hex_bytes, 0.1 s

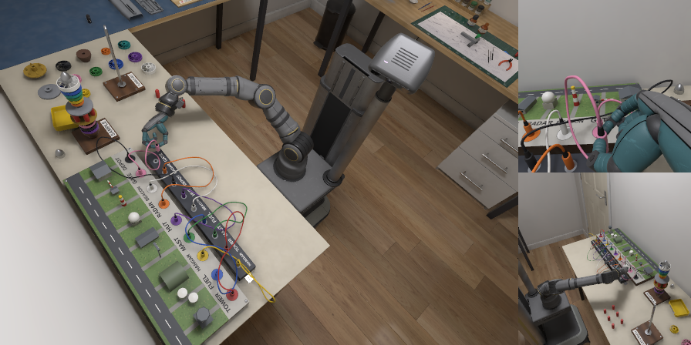R -219 890 634, 27 63 -72, -93 -2 -36, 2, tips 14 28 90, 15 48 92, 5 38 53. Base. Camera 987, 11 84 53, 99 -13 0

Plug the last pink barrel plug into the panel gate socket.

7AC8218477EF823812FF5800800800800800800800800800800800800
